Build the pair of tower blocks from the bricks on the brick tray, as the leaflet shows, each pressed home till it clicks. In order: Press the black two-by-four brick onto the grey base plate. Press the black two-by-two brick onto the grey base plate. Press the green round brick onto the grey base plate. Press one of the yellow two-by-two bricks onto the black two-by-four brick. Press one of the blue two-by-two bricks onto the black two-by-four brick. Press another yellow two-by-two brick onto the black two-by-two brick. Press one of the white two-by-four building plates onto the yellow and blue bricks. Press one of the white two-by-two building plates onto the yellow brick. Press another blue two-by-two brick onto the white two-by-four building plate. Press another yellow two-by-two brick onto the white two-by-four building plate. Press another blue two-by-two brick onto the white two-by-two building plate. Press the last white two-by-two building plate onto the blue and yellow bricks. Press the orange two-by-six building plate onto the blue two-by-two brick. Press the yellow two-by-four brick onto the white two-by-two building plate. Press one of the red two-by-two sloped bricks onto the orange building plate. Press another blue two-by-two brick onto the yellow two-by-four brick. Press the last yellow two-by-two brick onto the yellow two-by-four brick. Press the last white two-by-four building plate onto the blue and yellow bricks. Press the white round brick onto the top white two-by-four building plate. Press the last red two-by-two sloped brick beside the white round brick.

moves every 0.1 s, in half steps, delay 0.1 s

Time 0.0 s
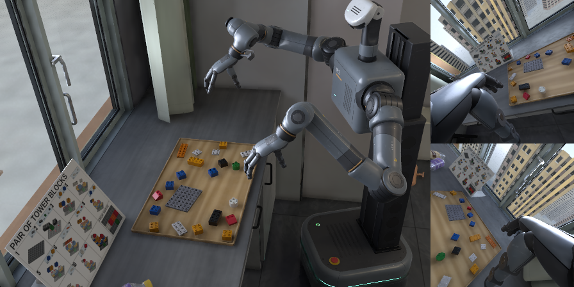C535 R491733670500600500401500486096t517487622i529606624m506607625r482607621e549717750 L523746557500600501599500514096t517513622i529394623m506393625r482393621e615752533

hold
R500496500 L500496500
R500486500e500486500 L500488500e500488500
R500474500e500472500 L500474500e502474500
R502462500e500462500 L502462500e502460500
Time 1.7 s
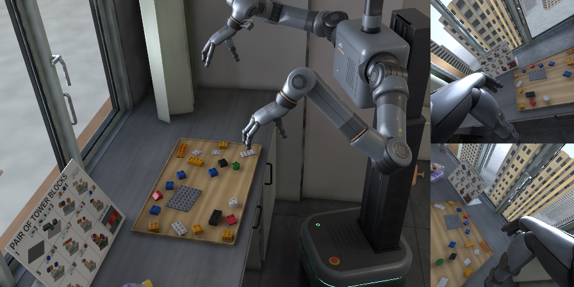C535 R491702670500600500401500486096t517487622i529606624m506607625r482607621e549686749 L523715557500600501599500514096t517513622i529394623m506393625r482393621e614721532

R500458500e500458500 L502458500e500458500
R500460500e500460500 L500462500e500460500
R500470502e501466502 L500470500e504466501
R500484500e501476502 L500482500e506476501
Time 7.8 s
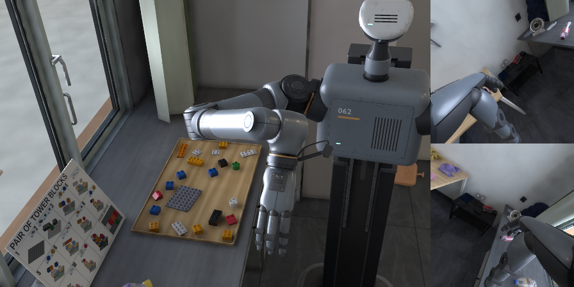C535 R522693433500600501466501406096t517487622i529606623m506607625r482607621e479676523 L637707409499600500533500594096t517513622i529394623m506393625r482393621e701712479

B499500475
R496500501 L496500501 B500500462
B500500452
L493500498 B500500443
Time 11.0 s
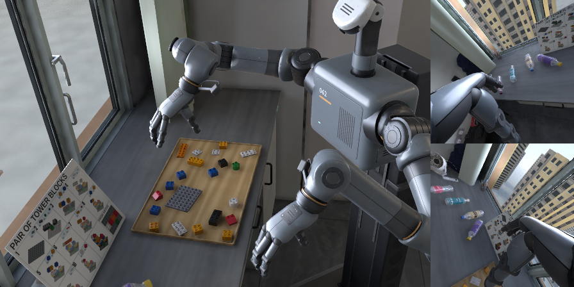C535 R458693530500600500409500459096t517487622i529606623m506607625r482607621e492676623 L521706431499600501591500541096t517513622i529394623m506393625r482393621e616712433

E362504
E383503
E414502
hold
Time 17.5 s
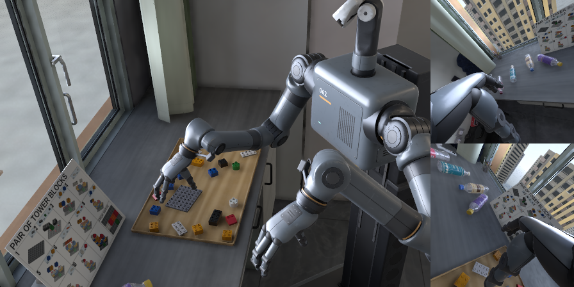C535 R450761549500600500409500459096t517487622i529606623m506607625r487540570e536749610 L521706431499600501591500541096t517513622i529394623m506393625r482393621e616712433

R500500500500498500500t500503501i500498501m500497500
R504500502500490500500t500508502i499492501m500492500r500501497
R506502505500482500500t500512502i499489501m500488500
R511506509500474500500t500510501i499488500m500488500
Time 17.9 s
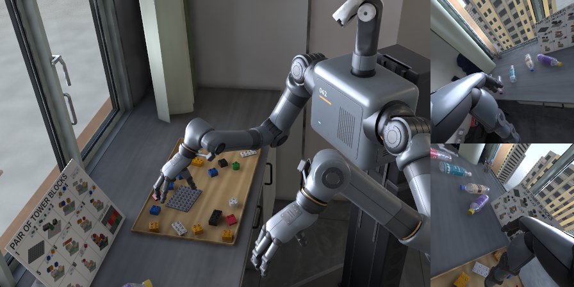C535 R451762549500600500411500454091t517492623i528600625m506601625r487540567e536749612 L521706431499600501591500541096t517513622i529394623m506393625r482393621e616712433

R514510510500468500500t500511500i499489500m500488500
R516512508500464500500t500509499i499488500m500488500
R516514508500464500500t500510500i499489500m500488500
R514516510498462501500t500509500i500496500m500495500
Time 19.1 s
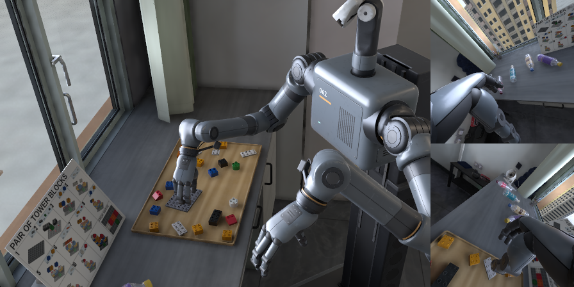C535 R461772555500600500472500404043t517517624i526577625m506577624r487540566e535743629 L521706431499600501591500541096t517513622i529394623m506393625r482393621e616712433

R516520508500462500500i500502500m500502500
R516520508500462500500
R516518508500464500500e488494501
R514520510500464500500
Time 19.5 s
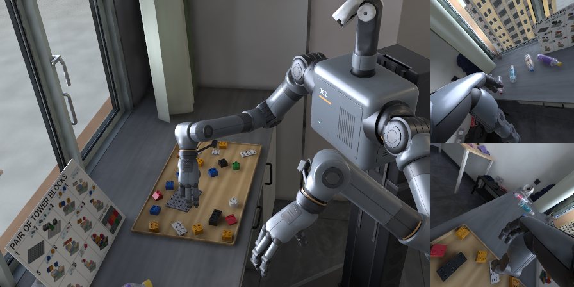C535 R464776557500600500500500400048t517514623i527579624m506579624r487540567e532741630 L521706431499600501591500541096t517513622i529394623m506393625r482393621e616712433

R514520510502462499500
R515520511502462499500
R517520510500462500500
R517522510500462500500
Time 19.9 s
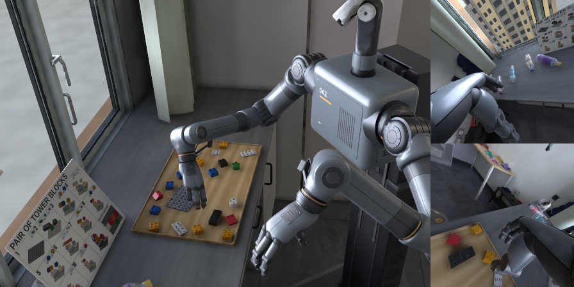C535 R467780559500600500528500404048t517514623i527579624m506579624r487540567e529739631 L521706431499600501591500541096t517513622i529394623m506393625r482393621e616712433

R516520508500462500500
R516520508500462500500
R516522508500462500500
R514522510501464502500
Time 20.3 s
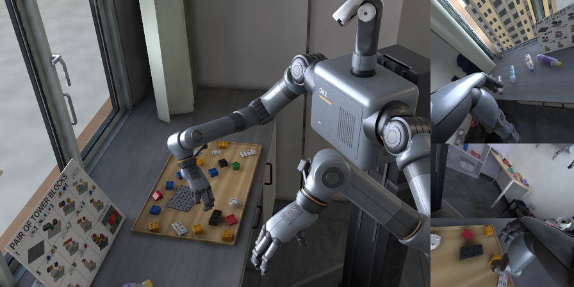C535 R471785561500600499554499416048t517514623i527579624m506579624r487540567e525737630 L521706431499600501591500541096t517513622i529394623m506393625r482393621e616712433

R514522510501462502500
R515522511502462499500
R516520508502462499500
R516522508500464500500
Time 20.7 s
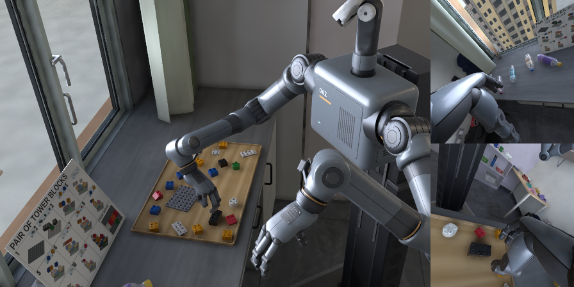C535 R474789563500600500576500435048t517514623i527579624m506579624r487540567e522736628 L521706431499600501591500541096t517513622i529394623m506393625r482393621e616712433

R516522508500464500500
R514524510500466500500
R513522508501470502500
R510520508501474502500
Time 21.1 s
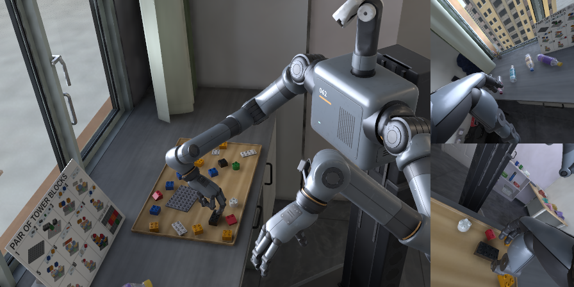C535 R477794565500600499590499456048t517514623i527579624m506579624r487540567e520735626 L521706431499600501591500541096t517513622i529394623m506393625r482393621e616712433

R508516504500482500500
R506510501500490500500
hold
hold
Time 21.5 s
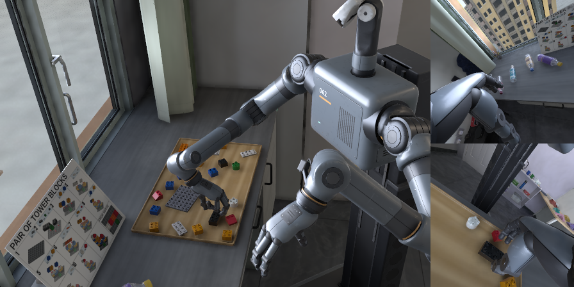C535 R479797566500600500595500467048t517514623i527579624m506579624r487540567e519735626 L521706431499600501591500541096t517513622i529394623m506393625r482393621e616712433

hold
R500514503t500505500i500495500m500495500
R501528504
R501534504500502500500t500505500i500495500m500495500
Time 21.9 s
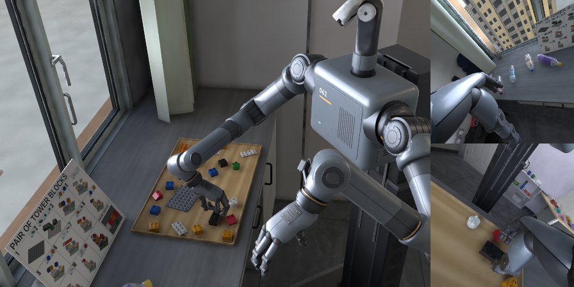C535 R479800566500600500594500467041t517518623i526576625m506575624r487540567e520735625 L521706431499600501591500541096t517513622i529394623m506393625r482393621e616712433

R501530502t500504500i500495500m500495500
R500522500t500504500i500495500m500495500
R500514500i500496500m500495500
Rt500504500i500496500m500495500
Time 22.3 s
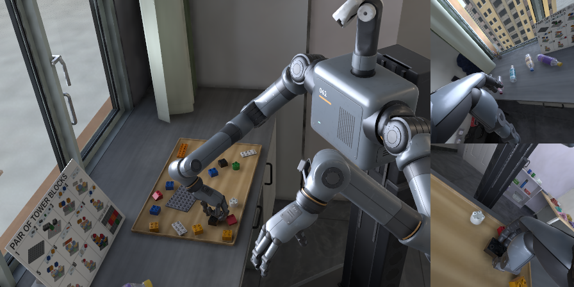C535 R479805567500600500594500466031t517522623i526570625m506570624r487540567e520736624 L521706431499600501591500541096t517513622i529394623m506393625r482393621e616712433

Rt500504500i500496500m500495500
Rt500499500i500495500m500501500
R500498500t500507499i500497500m500497499r500500499
R498486501500504500500t502521495i499492498m500491497r500500497
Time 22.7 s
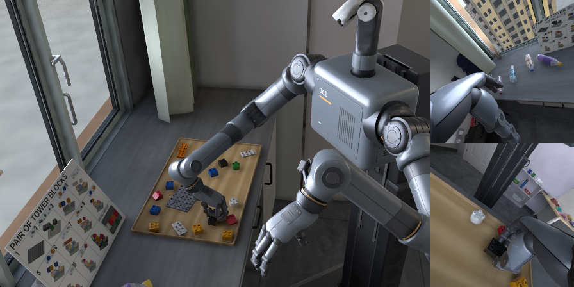C535 R479805567500600500594500466029t517522624i525567625m506568624r487540567e520736624 L521706431499600501591500541096t517513622i529394623m506393625r482393621e616712433

R498474504500512500500t503533489i499487495m500485494
R494476509500522500500t504534487i499484494m500484493r500500497
R492486513500532500500t504534487i499482494m500482493r500500497
R490492514499538498500r500500497
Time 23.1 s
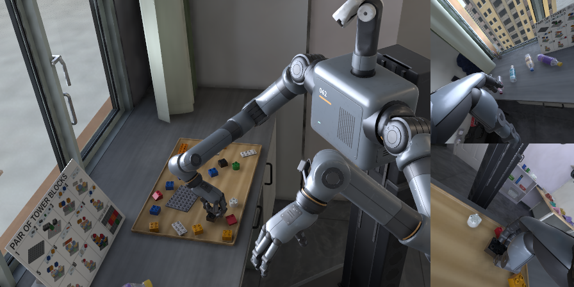C535 R478801568500600500588500452025t517525623i525567624m506567624r487541563e522736628 L521706431499600501591500541096t517513622i529394623m506393625r482393621e616712433

R490494514499540498500r500500497
R490494514500540500500r500500497
R490494514500538500500
R490496514500538500500r500501497
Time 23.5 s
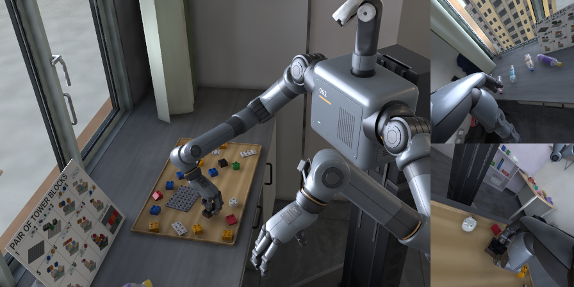C535 R476800571500600500570500429025t517525623i525567624m506567625r487541559e528737633 L521706431499600501591500541096t517513622i529394623m506393625r482393621e616712433

R490496517500540500500
R492496516500540500500
R490496514500538500500r500501499e534510513
R490496514499538498500
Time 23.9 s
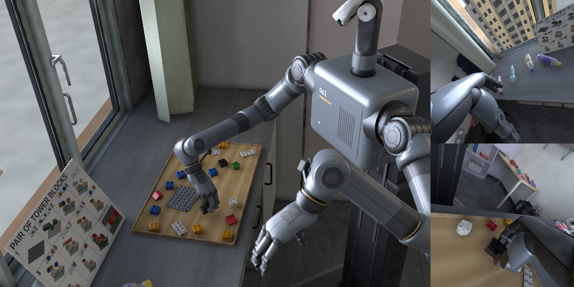C535 R473799574500600500547500412025t517525623i525567624m506567625r487542557e534738636 L521706431499600501591500541096t517513622i529394623m506393625r482393621e616712433

R490496514497538500500
R490498514498538501500
R490498514500540500500
R490498514500540500500
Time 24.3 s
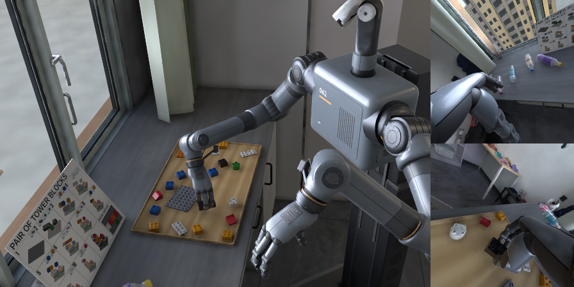C535 R471798577501600500519500402025t517525623i525567624m506567625r486542557e541740639 L521706431499600501591500541096t517513622i529394623m506393625r482393621e616712433

R490496514500538500500
R490498514500538500500
R490498514500540500500
R490498514500540500500
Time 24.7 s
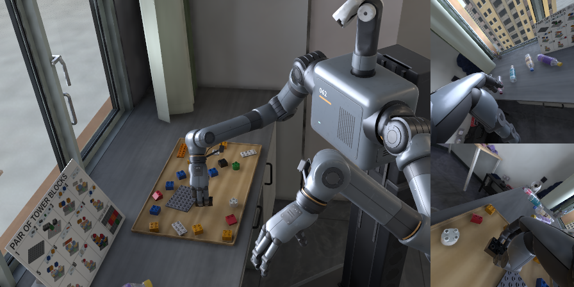C535 R469798580501600500490500401025t517525623i525567624m506567625r486542557e548741640 L521706431499600501591500541096t517513622i529394623m506393625r482393621e616712433

R490496514500538500500
R492498513500538500500
R490498514500538500500
R490498514500540500500e535516483
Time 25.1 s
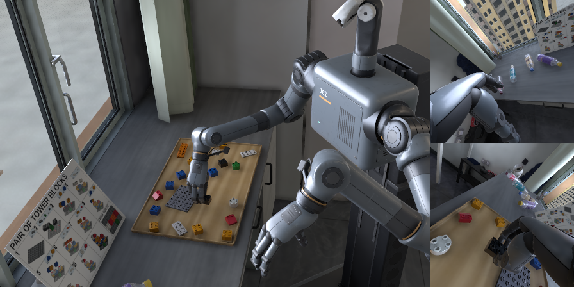C535 R467797583501600500461500408025t517525623i525567624m506567625r486542557e555743639 L521706431499600501591500541096t517513622i529394623m506393625r482393621e616712433

R490498514500540500500
R492498513500540500500
R490498514501538502500
R490500514500538500500
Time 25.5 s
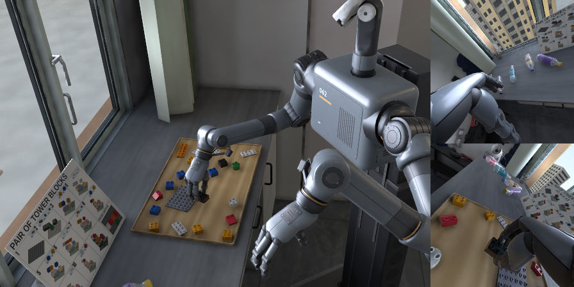C535 R465797586500600500436500423025t517525623i525567624m506567625r486542557e562747635 L521706431499600501591500541096t517513622i529394623m506393625r482393621e616712433

R490498514500538500500
R490498514500538500500
R490500514500538500500
R490500514500540500500
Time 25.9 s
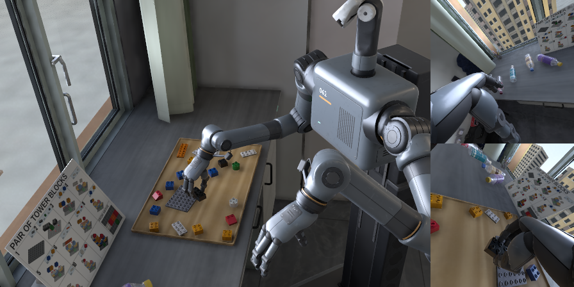C535 R463797589501600499417500444025t517525623i525567624m506567625r486542557e566750629 L521706431499600501591500541096t517513622i529394623m506393625r482393621e616712433

R490500514501540502500
R490500514500540500500
R490500514500538500500e508506477
R490500514500538500500e503502490
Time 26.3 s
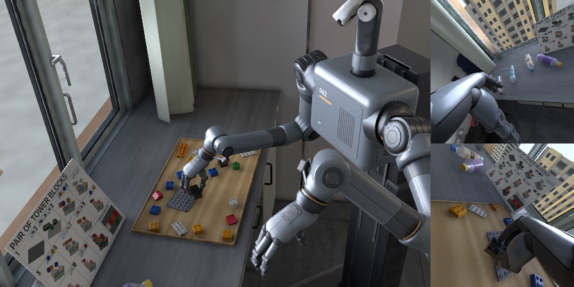C535 R461797592500600499404500471025t517525623i525567624m506567625r486542557e569752621 L521706431499600501591500541096t517513622i529394623m506393625r482393621e616712433

R490500514500540500500e499502496
R492500513500540500500e496502491
R491500511500538500500e494502495
R489500512500538500500e490502492
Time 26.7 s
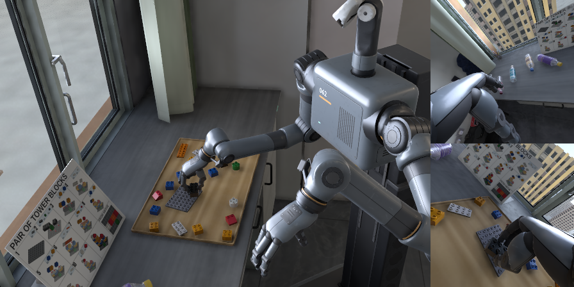C535 R459797595500600499400500500025t517525623i525567624m506567625r486542557e569752620 L521706431499600501591500541096t517513622i529394623m506393625r482393621e616712433

R490500514500540500500e486502498
R492502513500538500500e485502496
R490502514500538500500e481500501
R491504511500534500500e481502494
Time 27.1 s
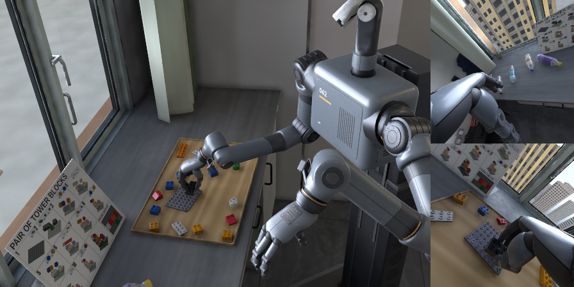C535 R457797598500600500404500529025t517525623i525567624m506567625r486542557e566753619 L521706431499600501591500541096t517513622i529394623m506393625r482393621e616712433

R492506510500528500500
R491514511500518500500
R490516514500508500500
R494512509
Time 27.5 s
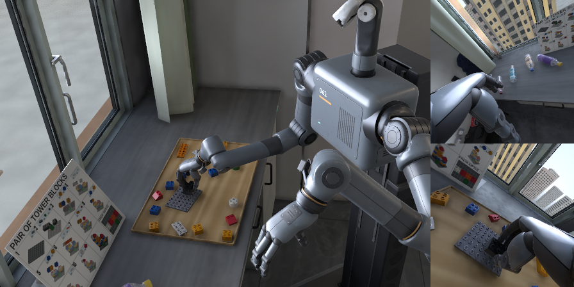C535 R455799601499600500409500542025t517525623i525567624m506567625r486542557e563753617 L521706430499600501591500541096t517513622i529394623m506393625r482393621e616712433

R498504504t505534487m500482492
R500500500500500500500
hold
R500500500502500499500
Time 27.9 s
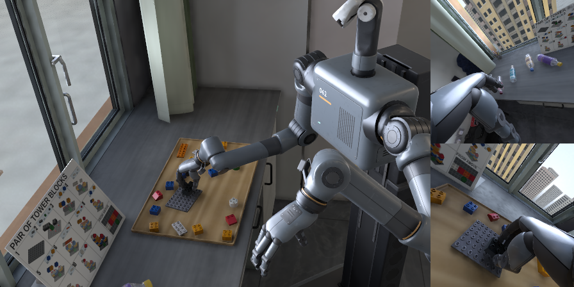C535 R454800601500600500410500543025t517525623i525567624m506567624r486542557e563753617 L521706431499600501591500541096t517513622i529394623m506393625r482393621e616712433

R494502502506498498500
R490502502508498497500
R492504503506498498500
R495508503
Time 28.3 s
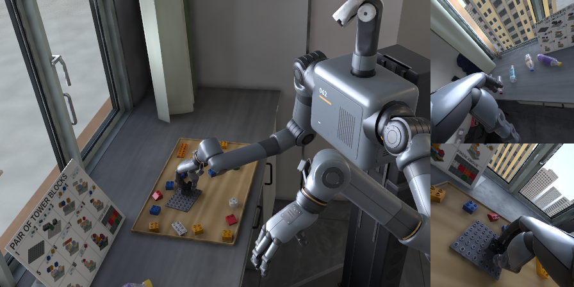C535 R453800602501600504409499542025t517525623i525567624m506567624r486542557e561753617 L521706431499600501591500541096t517513622i529394623m506393625r482393621e616712433

R495510503
R495510506
R496510508
R496508505
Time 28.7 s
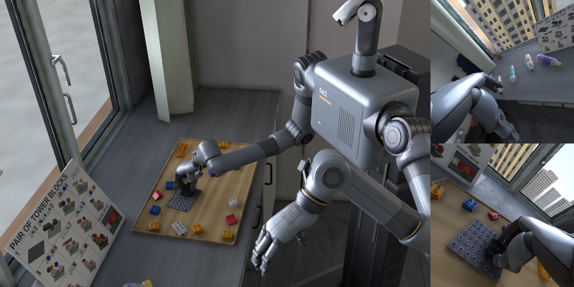C535 R452803603501600504409499541025t517525623i525567624m506567624r486542557e560753617 L521706431499600501591500541096t517513622i529394623m506393625r482393621e616712433

R497504502
hold
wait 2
R501498502
R501494502
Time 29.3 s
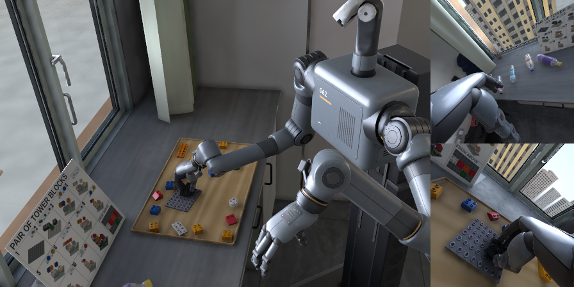C535 R452803603501600504409499541025t517525623i525567624m506567624r486542557e560753617 L521706431499600501591500541096t517513622i529394623m506393625r482393621e616712433

R502492496
R501494492498498501500
R499500496
R497506502
